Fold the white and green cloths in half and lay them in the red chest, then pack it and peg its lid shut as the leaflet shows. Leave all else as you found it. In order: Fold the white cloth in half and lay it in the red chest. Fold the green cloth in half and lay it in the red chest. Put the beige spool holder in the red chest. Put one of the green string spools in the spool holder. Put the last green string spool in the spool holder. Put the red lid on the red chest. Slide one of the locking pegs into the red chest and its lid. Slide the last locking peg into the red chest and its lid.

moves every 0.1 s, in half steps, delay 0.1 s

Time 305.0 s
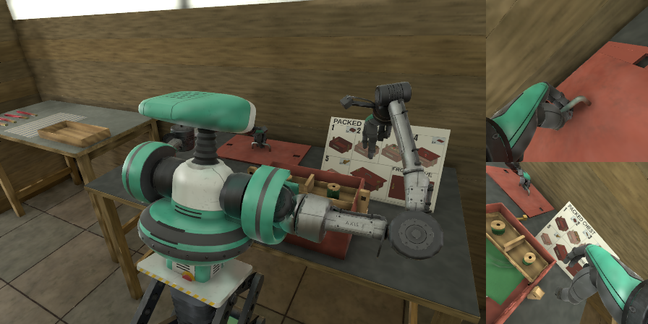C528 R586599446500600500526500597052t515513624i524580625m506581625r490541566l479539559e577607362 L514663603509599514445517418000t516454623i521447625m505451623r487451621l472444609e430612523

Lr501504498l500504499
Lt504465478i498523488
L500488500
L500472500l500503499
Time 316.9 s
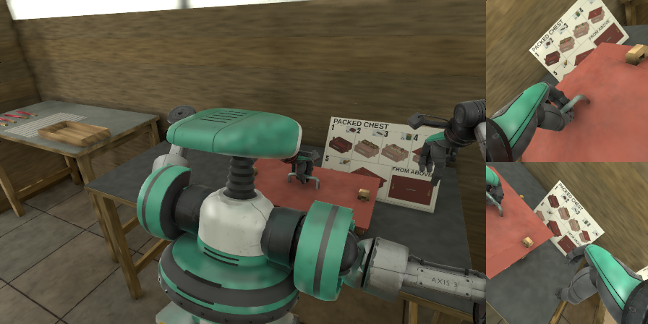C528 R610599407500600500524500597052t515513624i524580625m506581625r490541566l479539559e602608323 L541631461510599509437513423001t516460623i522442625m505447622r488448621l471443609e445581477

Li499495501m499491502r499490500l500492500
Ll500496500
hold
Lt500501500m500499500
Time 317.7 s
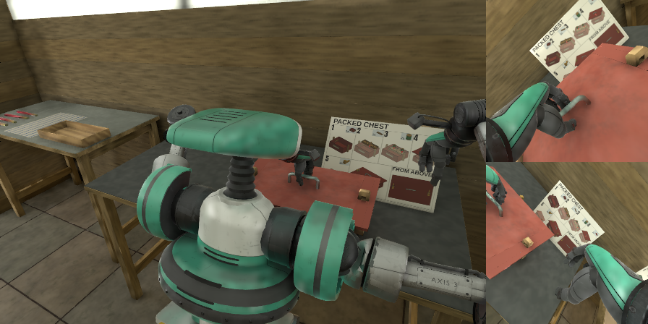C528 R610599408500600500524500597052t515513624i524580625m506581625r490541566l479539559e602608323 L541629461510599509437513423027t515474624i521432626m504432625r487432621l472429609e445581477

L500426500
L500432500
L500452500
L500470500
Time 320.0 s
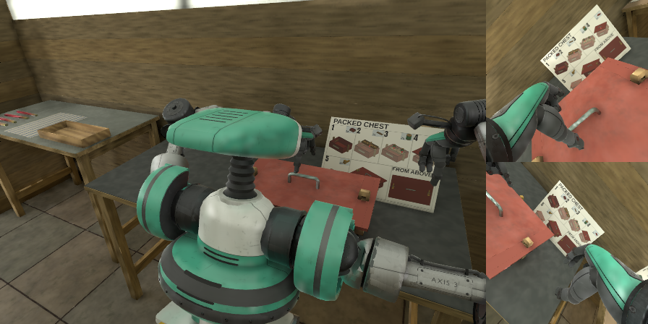C528 R610599407500600500524500597052t515513624i524580625m506581625r490541566l479539559e602608323 L541612461510599509437513423070t515512623i516397625m507456578r490460569l479461566e443575474

Lm500500497r500500498l500500498
Ll500500498
Lr500499499
L500500503t500493501i500502500l500499498
L498504524499494498500t500488502i499507501
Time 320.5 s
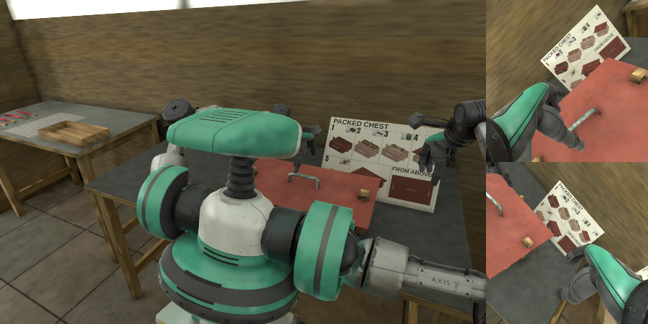C528 R610599407500600500524500597052t515513624i524580625m506581625r490541566l479539559e602608323 L541612461510599509437513423070t515512623i516397625m506457574r490460567l479462561e443575474

L496510552497488500500t499484501i499512500
L495512571496480498500t500487500e489510506
L496512575496470498500t500489500e497504502
L496512572495464496500t500489500i500505499
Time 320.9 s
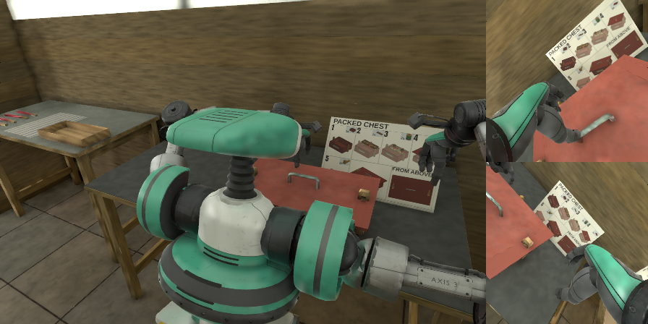C528 R610598408500600500524500597052t515513624i524580625m506581625r490541566l479539559e602608323 L541614473510599508446512416046t515495624i515411626m506457574r490460567l479461560e442577476

L497516570495464496500t500487500i500511500
L496516572496464495500t500489500i500513500
L496516572496462495500t500498500i500511500
L495518571496462495500t500499500i500505500e517508503
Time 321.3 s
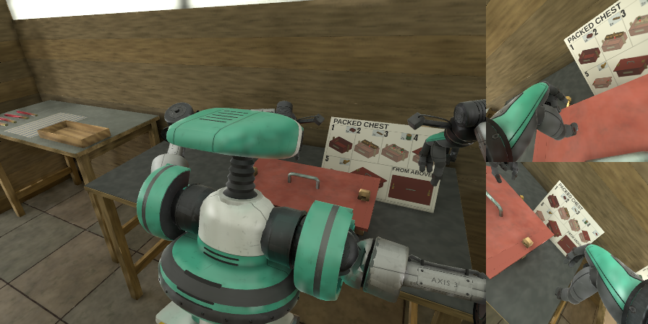C528 R610599407500600500524500597052t515513624i524580625m506581625r490541566l479539559e602608323 L540618488511599507471509405027t515481624i515422625m506457574r490460567l479461560e443579477

L497520570496464495500t500499500i500503500e518506501
L497522570498464494500t500497500e515512504
L495524568498464494500t501493499i501509499m500500499r500500499l500500499e520512503
L494526566498464494500t500499500i500501500m500499500
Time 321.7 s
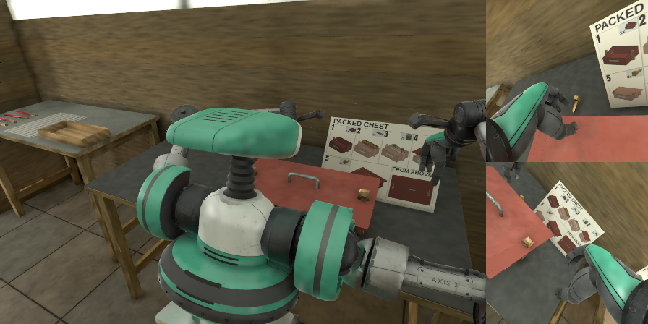C528 R610599407500600500524500597052t515513624i524580625m506581625r490541566l479539559e602607323 L540622503513599507498507400024t515480624i515426625m506457574r490460566l479461560e446581477

L494528566498462494500m500500501
L496530565500462493500m500500501
L498534564500464493500
L497538560500464493500
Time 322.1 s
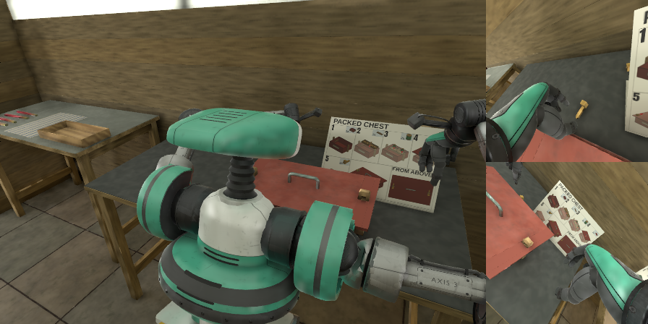C528 R610599407500600500524500597052t515513624i524580625m506581625r490541566l479539559e602608323 L539628517516598509525504403023t515480624i515427625m506457575r490460566l479461559e452585478

L496542558501464494500
L495548551501464494500e538522497
L498554544502464493500
L498556534502464493500
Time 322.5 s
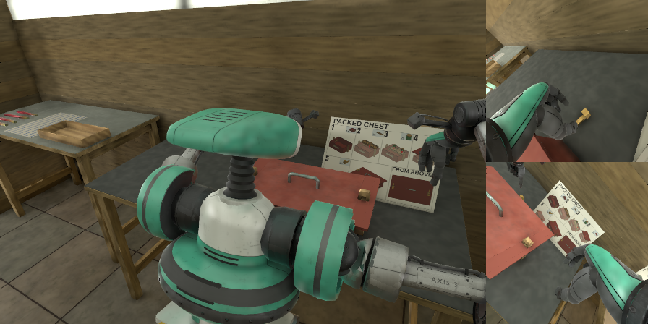C528 R610598408500600500524500597052t515513624i524580625m506581625r490541566l479539559e602608323 L538638529517598512550502414023t515480625i515427625m506457575r490460566l479461559e459590478

L498556524502468493500
L499546516501474494500
L499534508502482496500
L500518503502490499500
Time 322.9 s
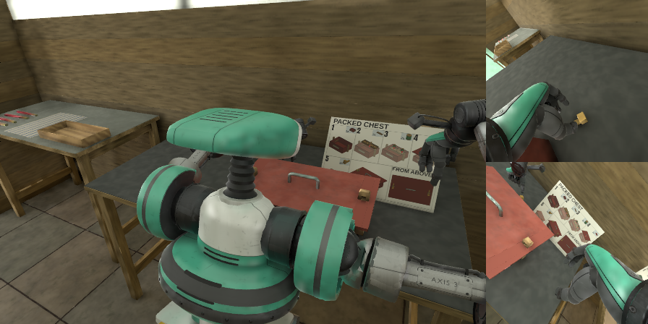C528 R610599408500600500524500597052t515513624i524580625m506581625r490541566l479539559e602608323 L538649535518597517568500427023t515480625i515427625m506457575r490460566l479461559e466597477

L500508500
L500502500500498500500
hold
hold
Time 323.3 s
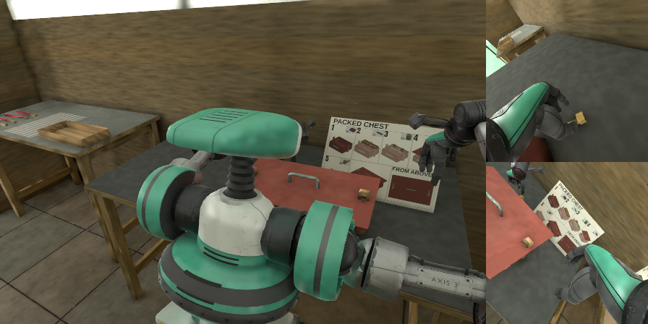C528 R610599407500600500524500597052t515513624i524580625m506581625r490541566l479539559e602608323 L538651535518597518570500429023t515480625i515427625m506457575r490460566l479461559e468599477

L508518504500498500500
L517538510502496499500
L518550511
L514548509500498500500t500496500i500502500
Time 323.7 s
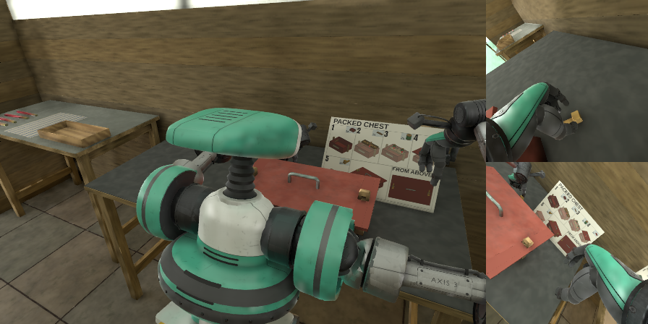C528 R610599407500600500524500597052t515513624i524580625m506581625r490541566l479539559e602608323 L540656536518597519572500430023t515480625i515427625m506457575r490460566l479461559e471602476

L509544508t500494500i500505500
L506536508t500494500
L504522505t500495500i500505500
Lt500495500i500505500
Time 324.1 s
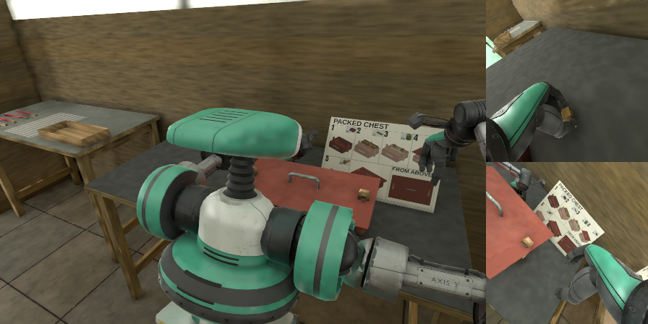C528 R610599407500600500524500597052t515513624i524580625m506581625r490541566l479539559e602608323 L542665538518597518572500431015t515474625i515431625m506457575r490460566l479461559e476608474

Lt500496500i500505500
Lt500496500i500505500
Lt500496500i500505500
Lt500497499i500503499
Lt500493498i501507498m500500498r500500499l500500499
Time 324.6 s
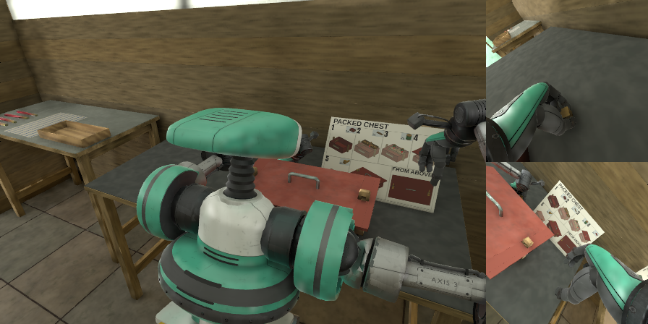C528 R610599407500600500524500597052t515513624i524580625m506581625r490541566l479539559e602608323 L542666538518597519572500431009t515470625i515436626m506457575r490460566l479461559e476609474

Lt501489496i502511496m500500497r500500497l501500497
Lm500500497
Lt501488497i502511497m500500497r500500497
R498502504t500503500i500497500m500497500 L500494500m500500497r500500497l500500498
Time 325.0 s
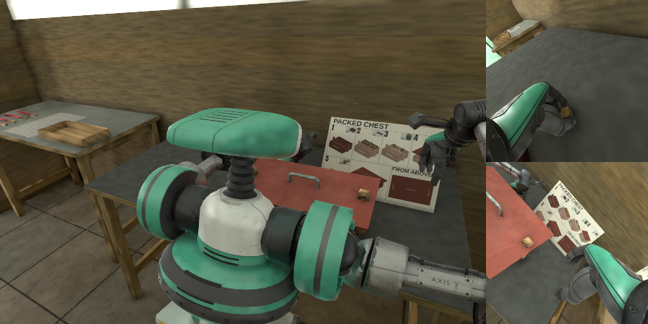C528 R610599407500600500524500597052t515513624i524580625m506581625r490541566l479539559e602608323 L542666538518597519572500431008t515469624i516437625m506456572r491460563l479461557e476609474

R496512528500494500500t500505500i500495500m500495500 L500470497500506500500m500500497l500500498e491474504
R495524554500486500500t500505500 L501442494500514500500m500500497r500500497l500500498
R493532568500476500500t500504500i500495500m500495500 L501430492500524500500i501512497m500500497r499500497l500499498
R491532569500468500500t500504500i500495500m500495500 L502434486499532498500
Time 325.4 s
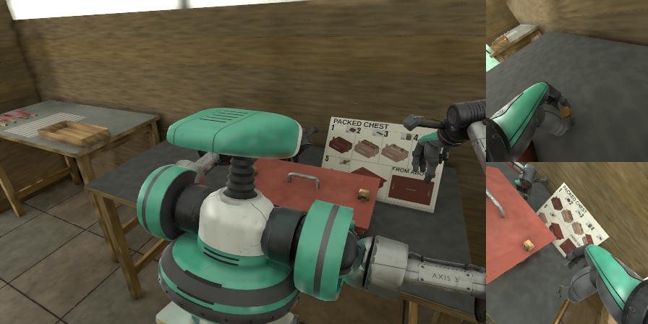C528 R609602415500600500517500598043t515518624i524576625m506576625r490541566l479539559e603606325 L543658537519597518567500426007t515469624i516437625m507456568r491460560l479460554e474604475

R491532569500464500500t500504500m500495500 L504436482499536498500m500500497r500499498l500499498
R491532569501462502500t500504500i500496500m500495500 L505438476500538500500
R492532570503462500500t500504500i500496500m500495500 L506442471500538500500
R494532569503462500500t500504500i500496500m500495500 L508446467500538500500m500499498r499499499l500499499e459466505
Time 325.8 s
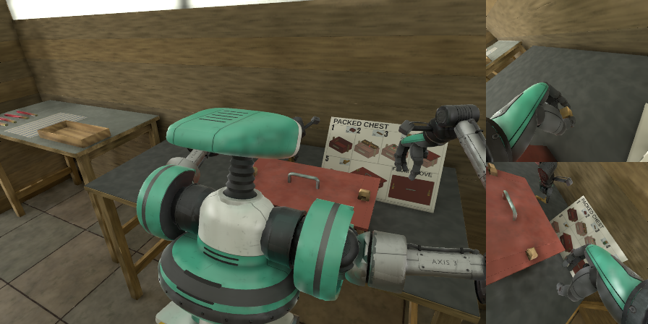C528 R607609430499600499491501600033t515522624i524570625m506570625r490541566l479539559e605602333 L544644533523596512545500411007t515469624i515437626m507456565r490459557l478459552e464596478

R493534568500462500500t500504500i500496500m501495500 L509448461498538501500
R493532568500462500500t500504500i500496500m501495500 L511452457498538501500
R491532569503462500500t500504500i500496500m500495500 L512458452499538498500r500498499
R491532569503462500500t499504500i500496500m500495500 L513460450499538498500
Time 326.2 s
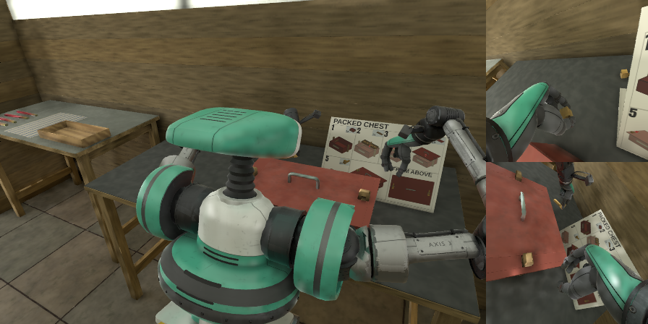C528 R606616445500600499463501593023t516527624i524565625m507564625r490541566l479539559e608598345 L546634524525597505519500402008t515469624i515437626m507455563r490458557l478458551e455590479

R491532569500462500500t499505500i500496500m500495500e500486574 L514466448500538500500e485494503
R491532569500462500500t500505500i500496500m500495500e497486580 L516470444500538500500e476488501
R491532569502462499500t500505500i500495500 L514474442499538498500e479484498
R493534568502462499500t500505500i500495500 L514478442497536500500
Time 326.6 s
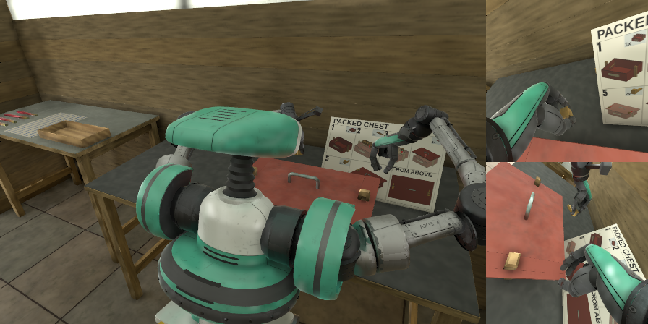C528 R604623460500600499439500579012t515532624i524560625m506557626r490541566l479539559e608595362 L549627512526597498491501400008t515469624i515437626m507455563r490457556l478458551e449588479

R493526565503464500500t500501500i500499500 L516474441497536500500
R493526558501468502500t501510497i499496499m500495498r500500498l500500499 L515480439500538500500
R494522546500474500500t500502500i500499500m500500499r500499500l500500501 L516484438500538500500
R495516534500482500500t501507498i500496499m500497499r500500499l500501500 L516486438500538500500
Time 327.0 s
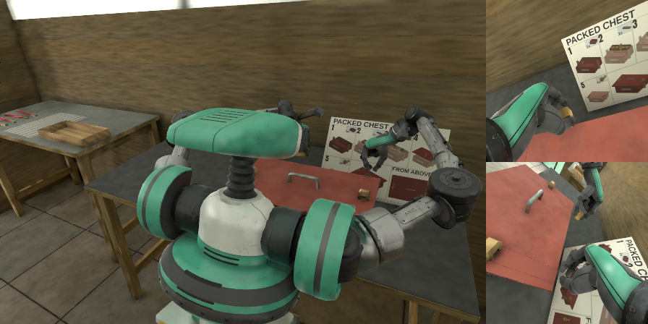C528 R603629473499600500421500561001t515539623i523556625m506554625r490541565l479539559e605596381 L552623499524597491464501407008t515469624i515437626m507455563r490457556l478458551e446587479

R497508517502490499500t501512496i499494498m499495498r500500497l500501498 L516488438499538498500
Rt500498501i500501500m500502501r500500501l501500500 L517490435499538498500
Rr500500501l500499501 L517492435498538501500
Rt499494502l500500501 L517494435498538501500e507500500
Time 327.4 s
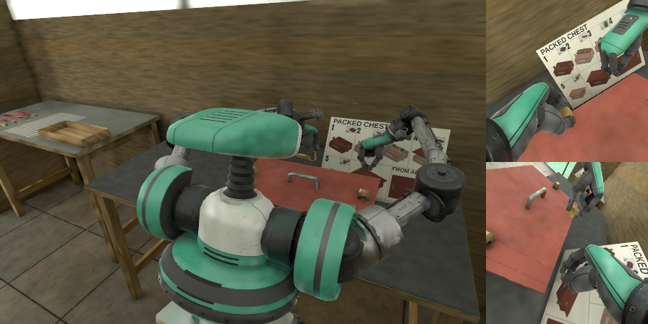C528 R603631476500600500417500556000t516542623i523554625m506554624r490540565l479539558e602597388 L556620486521597485440500420008t515469624i515437626m507455563r490457556l478458551e446588480

Rl500500501 L518494437500538500500
L518494437499538498500
L517496435499538498500
L517496435500536500500
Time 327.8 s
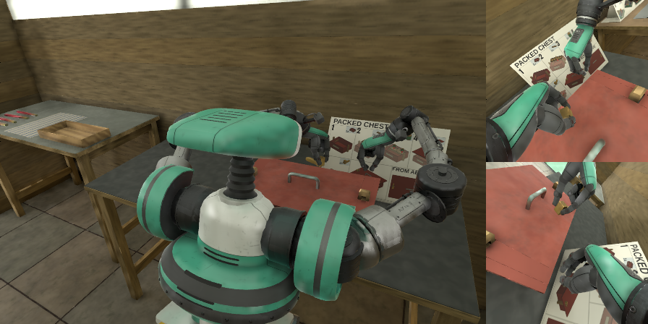C528 R603631476500600500417500556004t515538624i523556625m506556625r490540566l478539560e602598388 L559619472516597479420500440008t515469624i515437626m507455563r490457556l478458551e448588480

L518498437500536500500
L518496437500538500500
L518498437499538498500e528508497
L517500435499538498500e529508496
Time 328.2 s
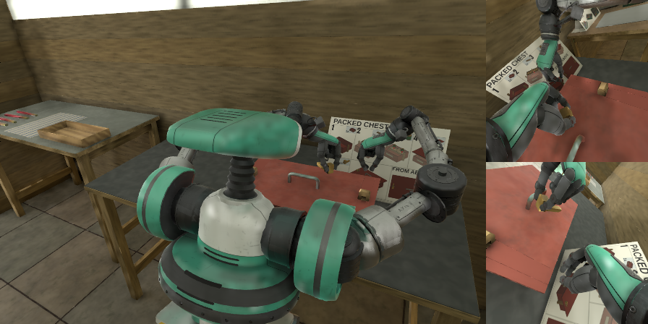C528 R603631476500600500417500556004t515538624i523556625m506556625r490540566l478539560e602597388 L563619458509597476407500464008t515469624i515437626m507455563r490457556l478458551e453591480

L517500435500538500500e535510494
L517500435498536501500e541512492
L517502435498536501500e538514491
L517506435499538498500e542512489
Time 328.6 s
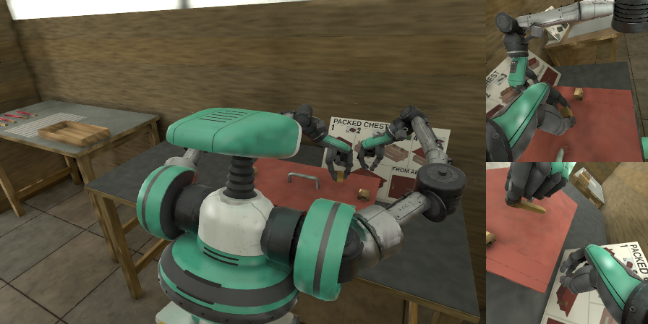C528 R603631476500600500417500556004t515538624i523556625m506556625r490540566l478539560e602597388 L566619444502597474400500491008t515469624i515437626m507455563r490457556l478458551e460592478

L518506434499538498500e545516487
L517508435500536500500
L517512435500536500500
L516516438499538498500
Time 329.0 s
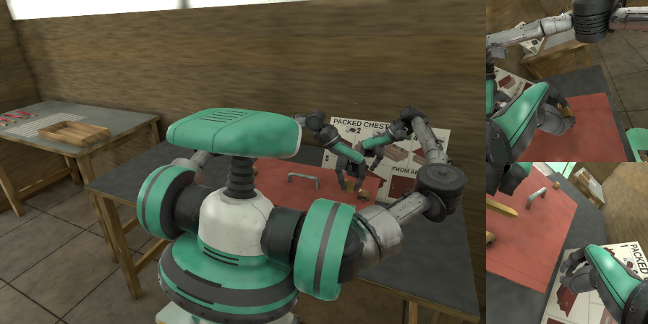C528 R603631476500600500417500556004t515538624i523556625m506556625r490540566l478539560e602597388 L569621431495597475402500519008t515469624i515437626m507455563r490457556l478458551e470596475

L515524447499536498500
L511528457500532500500
L507526470500524500500
L506520481500516500500
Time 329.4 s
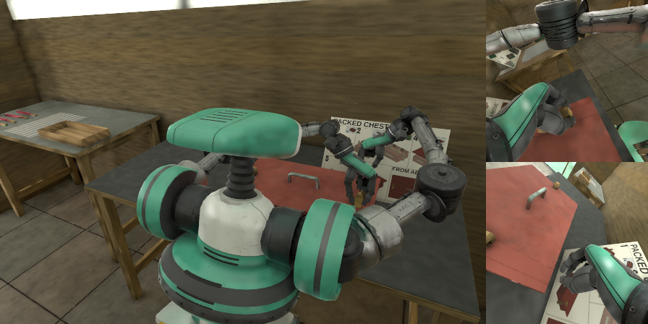C528 R603631476500600500417500556004t515538624i523556625m506556625r490540566l478539560e602597388 L572626420489597477410500543008t515469624i515437626m507455563r490457556l478458551e479601471

L501514492500508500500
L499506496500504500500
hold
hold
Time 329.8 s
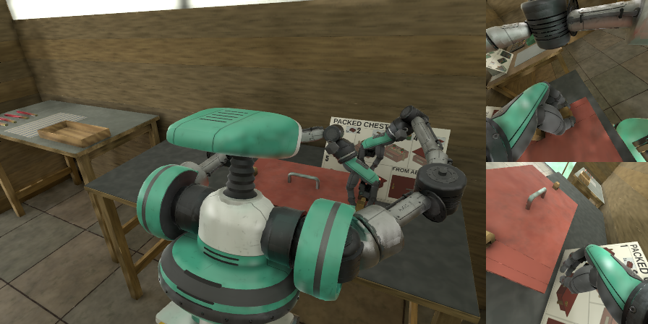C528 R603631476500600500417500556004t515538624i523556625m506556625r490540566l478539560e602597388 L573629419488597477412500548008t515469624i515437626m507455563r490457556l478458551e482603470

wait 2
R497510500 L501504502500496497500
R495522496 L500508503499492496500
R494528495 L503508508499492496500
R495528494 L507504512e495496504
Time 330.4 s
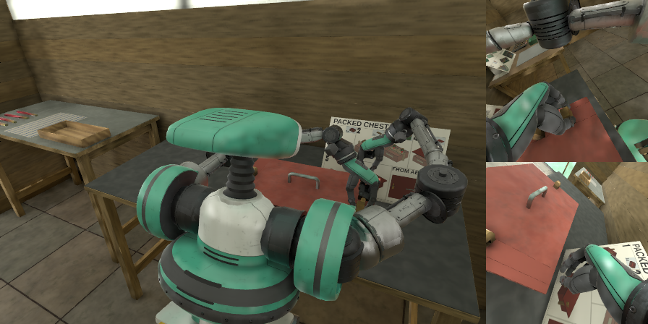C528 R602633476500600500417500556004t515538624i523556625m506556625r490540566l478539560e602598387 L573630419490597477411502546008t515469624i515437626m507455563r490457556l478458551e481604471

R495526494 L508500514
R496524495 L507500512
R498512497e502498496 L503498508
hold
